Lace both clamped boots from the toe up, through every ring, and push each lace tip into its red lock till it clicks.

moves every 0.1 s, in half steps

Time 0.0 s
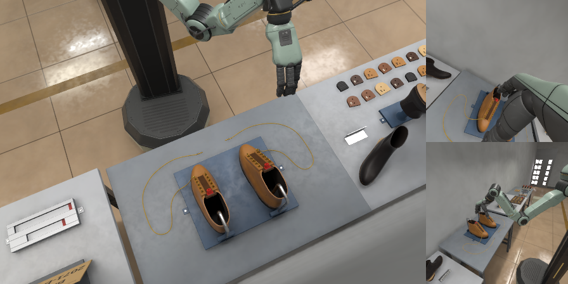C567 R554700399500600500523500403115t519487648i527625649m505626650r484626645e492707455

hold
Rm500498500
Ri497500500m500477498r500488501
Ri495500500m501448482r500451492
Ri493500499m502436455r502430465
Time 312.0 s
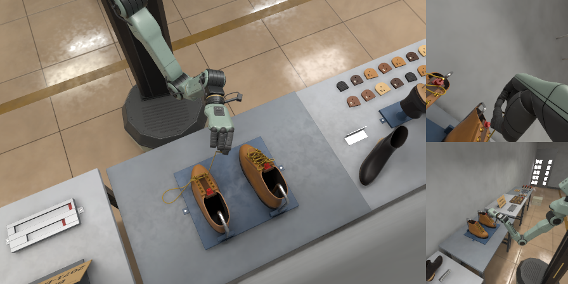C567 R508740349493564423521426436000t522548628i525563630m508554576r487551568e463796450

R518396502500498502500
R518398502500496502500
R518398502
R518398502502498500500
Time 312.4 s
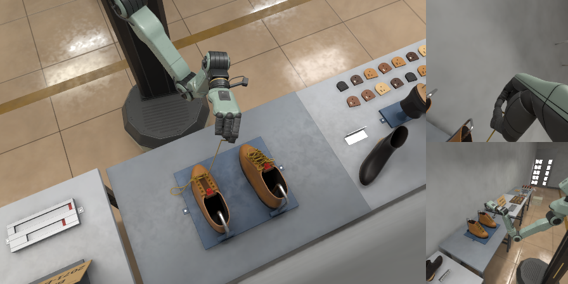C567 R512717349494564424523426436000t522548628i525563630m508554576r487551567e475781440

R518398502
R518398502500498502500
R518398502500496502500
R518398502
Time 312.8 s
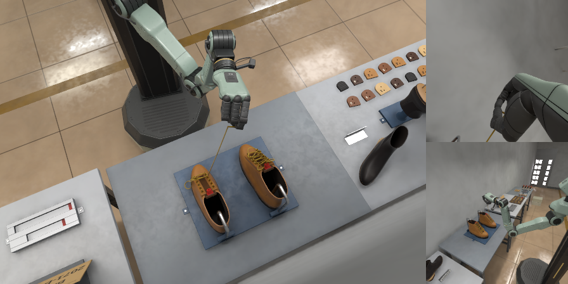C567 R516697350495565424525427436000t522548628i525563630m508554576r487551567e486762432

R516398503500498500500
R516398505500498502500
R518396504500496502500
R518398502
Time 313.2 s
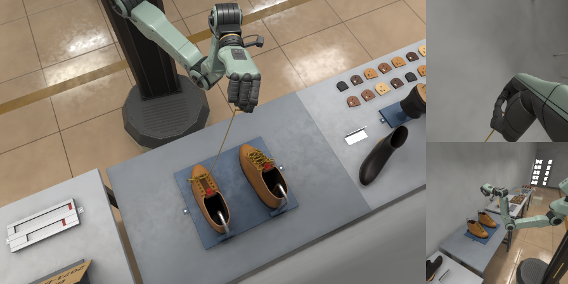C567 R520672350495566425527428436000t522548628i525563630m508554576r487551567e493741427

R518400502500498500500
R516406503502498500500
R514414503500498500500
R512428503498498500500
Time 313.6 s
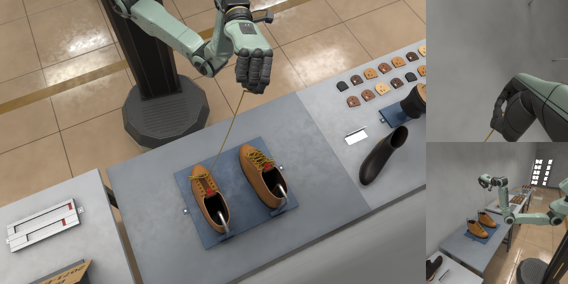C567 R524652351495566425528429435000t522548628i525563630m508554576r487551567e497719426

R510444501500498500500
R506464501500498500500
R502486500
R500498500498498500500
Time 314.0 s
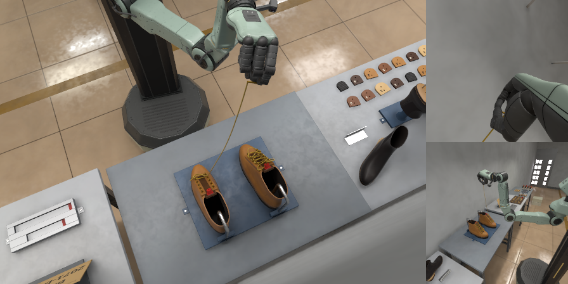C567 R525645351496567426529429435000t522548628i525563630m508554576r487551567e498710427

hold
hold
hold
hold
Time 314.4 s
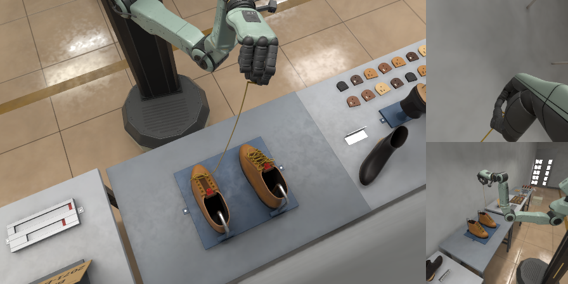C567 R525645351496566425529429436000t522548628i525563630m508554576r487551567e498711427

hold
hold
hold
hold
